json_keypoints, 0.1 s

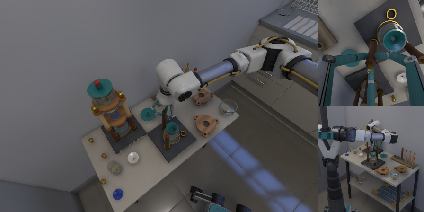R 552 -325 183, 9 -3 -100, 0 100 -3, 17, tips 0 -14 199, 13 8 199, -13 8 199. Base. Camera 395 33 835, 26 -50 -83, -92 -40 -4
{"arm": {"points": [541.4, -321.0, 302.9, 552.1, -343.3, 184.0, 552.2, -306.8, 182.8], "thumb": [0.0, -13.8, 198.8], "index": [12.7, 8.0, 199.3], "middle": [-13.2, 7.8, 199.0]}, "base": [0.0, 0.0, 0.000]}

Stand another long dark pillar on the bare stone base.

{"arm": {"points": [541.1, -321.7, 295.4, 552.0, -336.3, 176.3, 552.1, -314.3, 175.7], "thumb": [0.0, -2.1, 194.7], "index": [-5.0, -1.5, 192.3], "middle": [3.8, -0.6, 192.7]}, "base": [-0.1, 0.1, 0.000]}
